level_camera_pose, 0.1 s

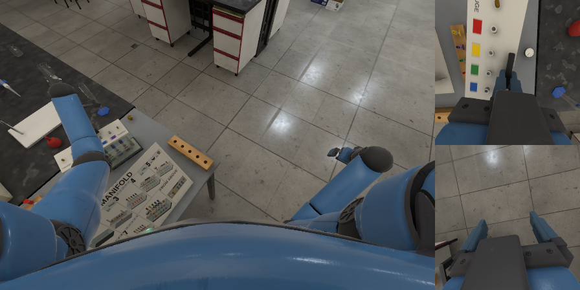R 507 660 294, 28 88 38, 82 0 -58, 94. L -582 679 422, -19 97 -17, -67 0 75, 12. Base. Camera 885, 0 88 48, 100 0 0
R627665324528588538582500442094 L354670355481597483433500575012 B500500500

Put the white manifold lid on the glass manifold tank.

R627665323 L356675357482597483431500573000
